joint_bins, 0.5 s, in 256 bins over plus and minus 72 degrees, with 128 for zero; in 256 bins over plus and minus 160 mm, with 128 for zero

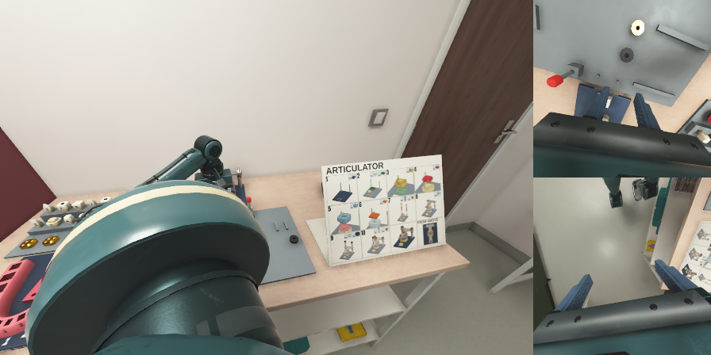R joints 137 36 -105 99 -51 98 -119, 389 -148 372, 0 0 -100, 0 100 0, 110. L joints -51 48 72 114 70 -111 60, 168 576 104, 0 2 -100, -97 23 1, 43. Torso joints 422. Base. Head 60 32. Camera 74 77 512, 42 73 -53, 86 -50 0

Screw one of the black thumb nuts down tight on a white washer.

128 128 128 128 128 128 128 255 126 114 114 144 120 137 137 101 128 128 128 128 128 128
